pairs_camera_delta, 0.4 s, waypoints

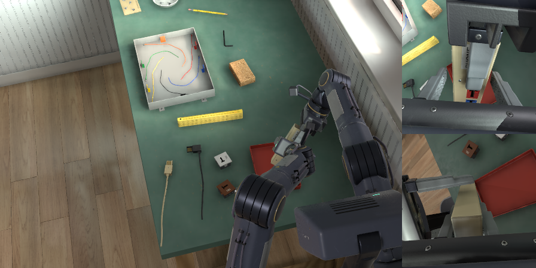R 278 29 1629, -43 76 48, 19 -44 88, 29. L 266 39 1634, 3 -15 99, 88 46 4, 69. Camera 1533, -6 -60 -80

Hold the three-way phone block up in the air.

R: position x=-1 y=-1 z=-1 rotation rx=+0.0 ry=-0.2 rz=-0.1 grip=-29 | L: position x=+0 y=+1 z=-9 rotation rx=+0.0 ry=+0.0 rz=-0.1
